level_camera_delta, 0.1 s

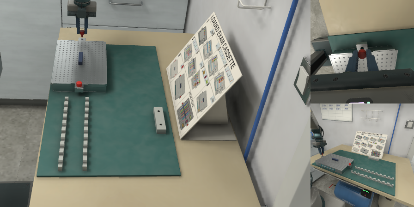R -212 862 1565, 0 100 0, 99 0 10, 18. Base. Camera 949, 6 61 79, 99 -10 0

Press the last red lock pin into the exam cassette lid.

R499501500500500500482 B500500500
